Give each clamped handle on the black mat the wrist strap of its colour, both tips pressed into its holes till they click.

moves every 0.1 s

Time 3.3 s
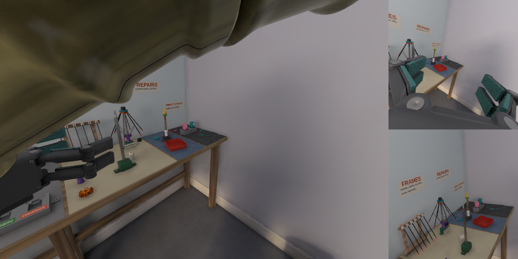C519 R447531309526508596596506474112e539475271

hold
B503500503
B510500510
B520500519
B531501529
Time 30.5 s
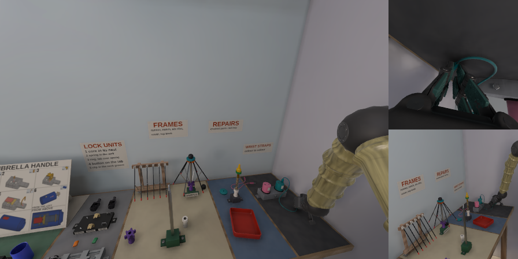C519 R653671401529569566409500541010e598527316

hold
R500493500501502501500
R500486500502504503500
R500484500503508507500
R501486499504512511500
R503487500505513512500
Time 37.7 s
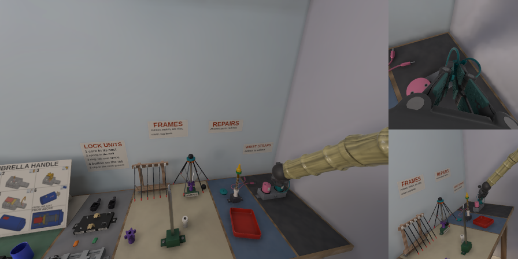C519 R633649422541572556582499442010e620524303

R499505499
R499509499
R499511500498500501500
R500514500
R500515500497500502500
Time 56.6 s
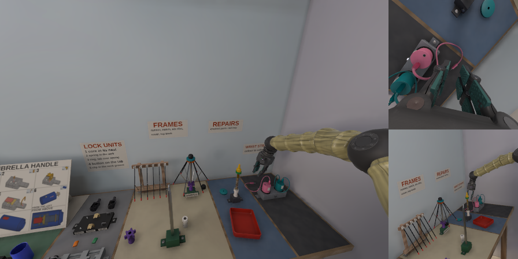C519 R607643439487598516450480584025e609541318

R492517515493517501500
R493519515493517501500
R494520514493517501500
R495521512494517500500
R496522511494517499500
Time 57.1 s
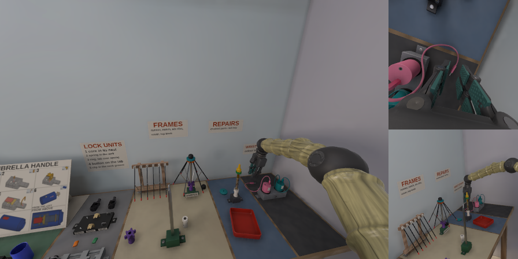C519 R603653446489599506479492597025e597558328

R496522509494517499500
R496521507495514499500
R498518504496511499500
R499514502498506499500
R500511501
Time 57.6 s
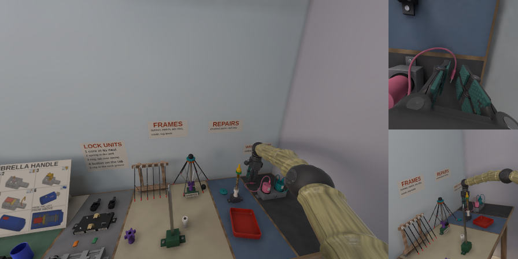C519 R602663449491600500502500600025e589576334

R500507500
R500502500500500500500
hold
hold
hold
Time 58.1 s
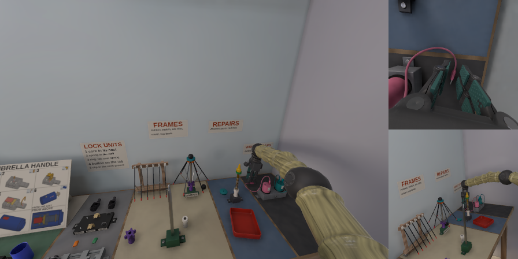C519 R602665450492600500502500600025e589578334

R499503502500500500496
R498507503
R498514503
R499517502
R500516501
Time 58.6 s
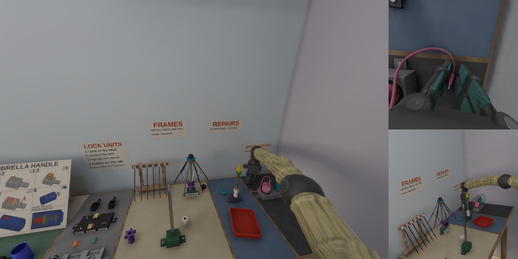C519 R601671451491600500502501600021e587586335

R501512501501500500500
R500508500
R500504500
R500501500
hold
R500501500500500500479
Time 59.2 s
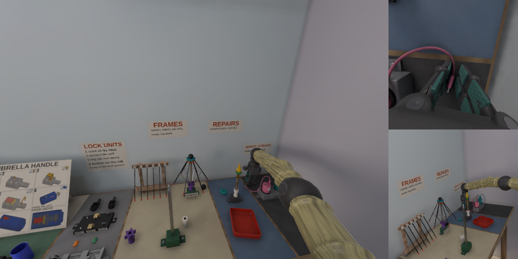C519 R601674451492600500502500600021e587589335

hold
hold
hold
hold
hold
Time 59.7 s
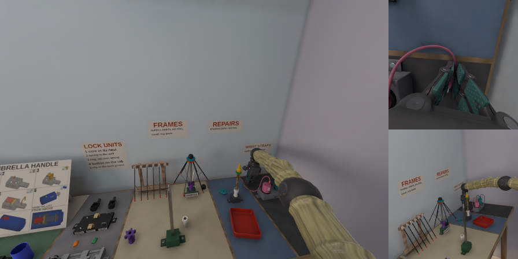C519 R601674451492600500502500600010e587589335

hold
hold
R499493500502502500500
R499486500503504500500
R500480499507509499500e516447493
R500482497510512498500
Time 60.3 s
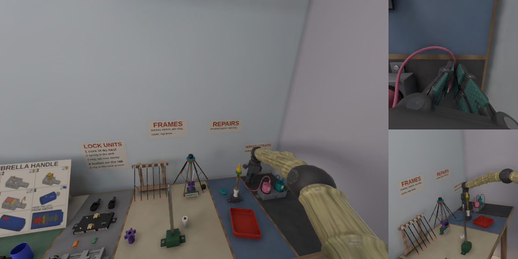C519 R601668451493599508511492599010e590576333

R500481496512514498500
R500482495512515499500
R500482495512515499500
R501483495512514500500
R502484494512514501500
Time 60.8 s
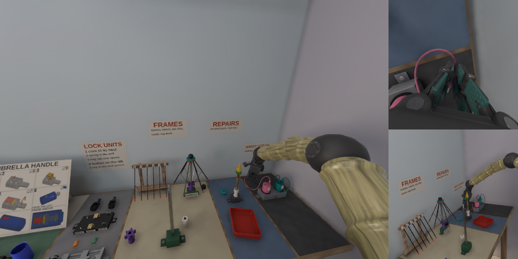C519 R602659448500595532537470588010e593547327

R502484493513514501500
R502485492513514502500
R501485492513514502500
R501486492513513503500
R502486492514513503500
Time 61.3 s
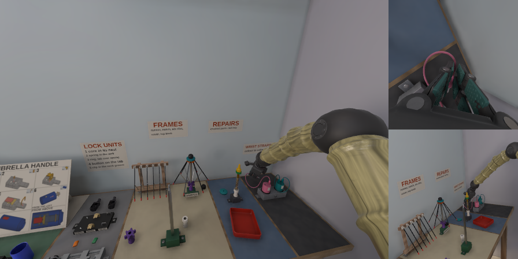C519 R603652444507584554559453566010e587529320

R503487491514512504500
R503488490514512505500
R503489490514512505500
R503489490514511505500
R502490489514511506500
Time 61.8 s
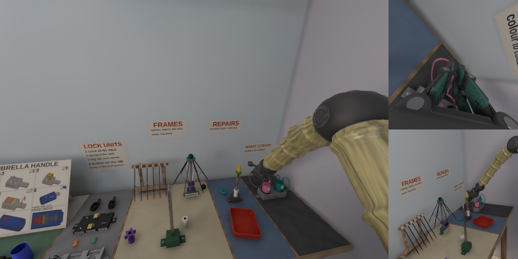C519 R605645439514568572575446538010e582519316

R503490489515510506500e500491494
R503492489515510507500e504494495
R503492490515509507500e511497495
R503492490516508507500e517499494
R503493489516508508500e522502495
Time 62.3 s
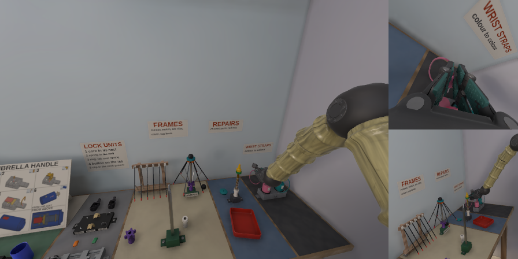C519 R607641433519548585586450508010e586516313

R504495488516508509500e526505495
R503496489516507509500e528509496
R503497489516506508500e529512496
R503497490517505509500e531515497
R503499490517504509500
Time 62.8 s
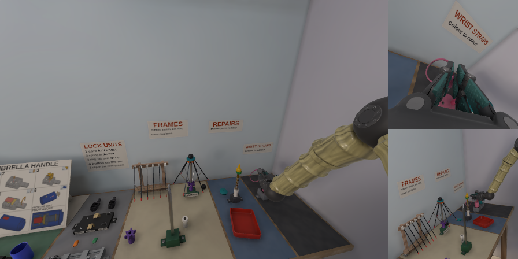C519 R609639427524525594593467485010e600520311

R502499490517504509500
R502502490517503509500
R502502491517502510500e536530497
R502503492516501509500e542535494
R503503493514501508500e536534495
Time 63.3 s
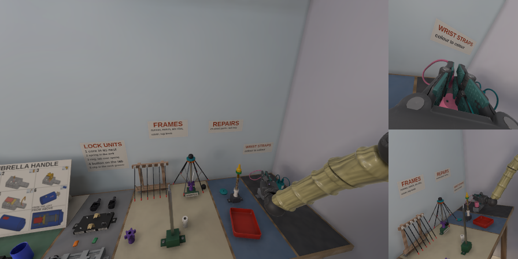C519 R610639422527502596596490473010e618534309

R502503495512500506500e527528496
R500502496510500505500e522524496
R500502498507500503500e519521496
R501502499504500502500e516516495
hold
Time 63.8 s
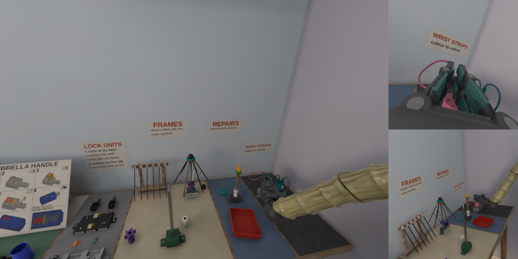C519 R610640421528491596596501472010e629546307

hold
hold
hold
hold
hold
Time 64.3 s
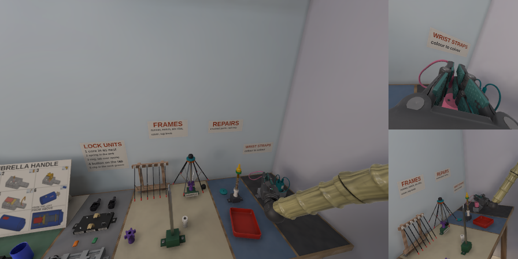C519 R610640421527491596596500473010e630546307

R501501496
R502502492
R503504492
R502506496
R501507500
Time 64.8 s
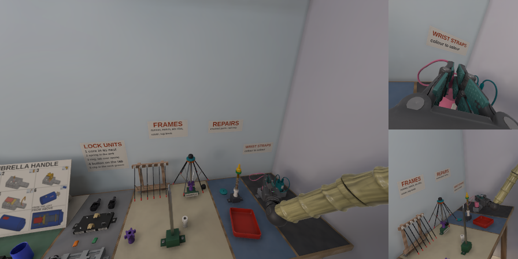C519 R611643418527491596596500473010e631547306

R501507502
R501507501
R500507500499500500500
R499505499
hold
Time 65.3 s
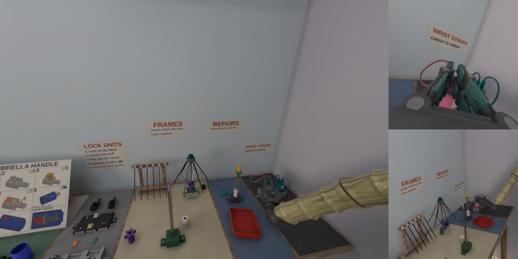C519 R612645419527491596596500473010e632550307

hold
hold
hold
R500505500
R500509500498500501500
R500511500497500501500
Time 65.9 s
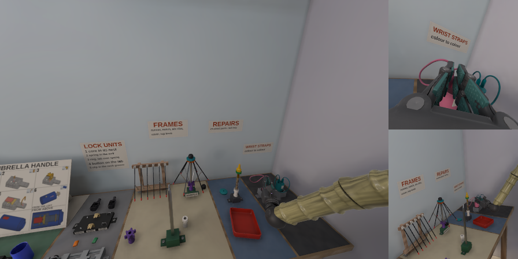C519 R612647419527492596596500473010e632551308

R500512500
R500513500497500501500
R500512500497500501500
R500513500
R500513500496500501500
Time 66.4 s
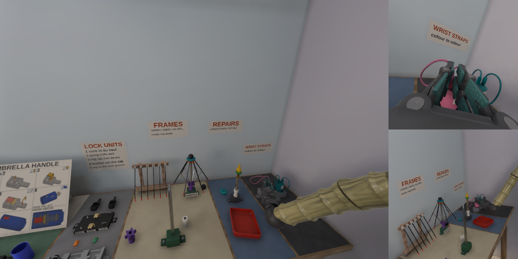C519 R612648420527492596596500472010e632552309

R500514500
hold
hold
R500509500498500501500
R500504499500500500500
R500500500501500500500
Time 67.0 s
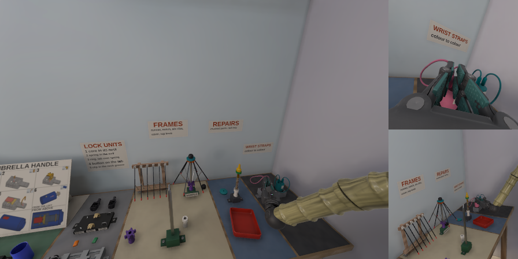C519 R612648419528491596596500472010e632552308

R500497500501500500500e498498501
hold
R499497500501500499500
hold
hold
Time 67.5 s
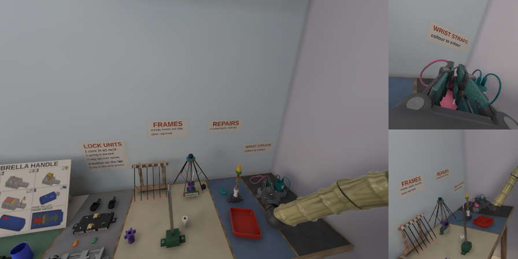C519 R612648419528491596596500472010e631552308

R500498500501500500510
R500500500501500500507
hold
R499501498
R498497495
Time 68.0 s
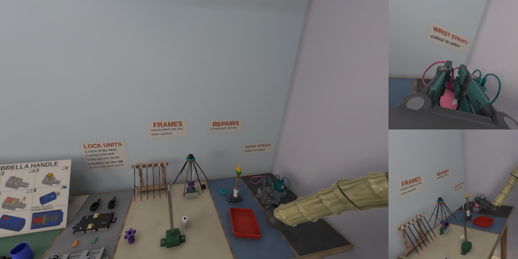C519 R612648418528490596596500472017e631552308

R497492491
R495485483
R492480476
R491476471e505475485
R490472469500500500540e504472483
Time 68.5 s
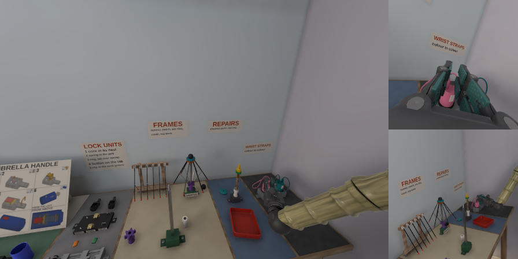C519 R608638407527491596596500472017e634544303

R490472469500500500540e505472481
R491474470500500500540e504475482
R494480478
R496487486
R498494493
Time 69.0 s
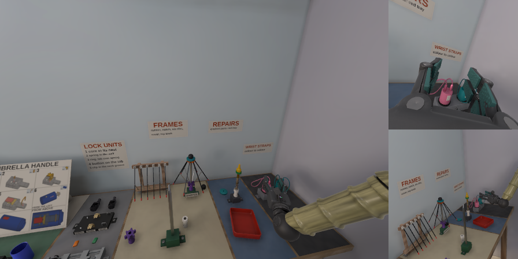C519 R605627395527491596596500472060e636532294

R499498498
hold
hold
hold
hold
hold
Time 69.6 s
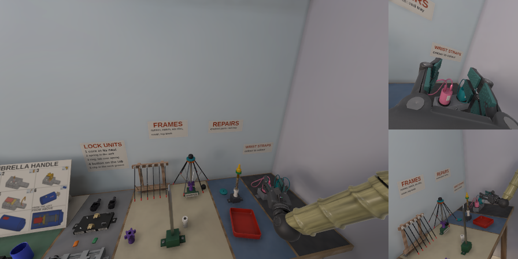C519 R605627395527491596596500472060e636532294

hold
hold
hold
hold
hold
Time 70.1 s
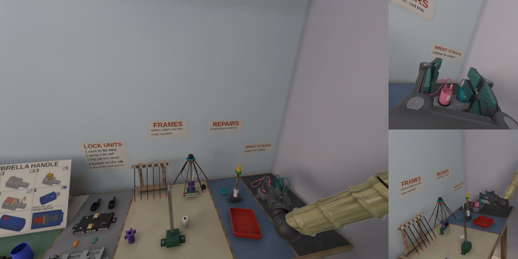C519 R605627395527491596596500472060e636532294

hold
hold
hold
hold
hold
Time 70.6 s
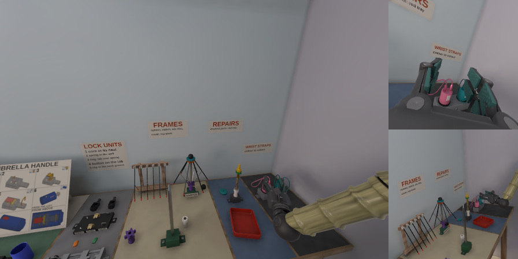C519 R605627395527491596596500472060e636532294

done
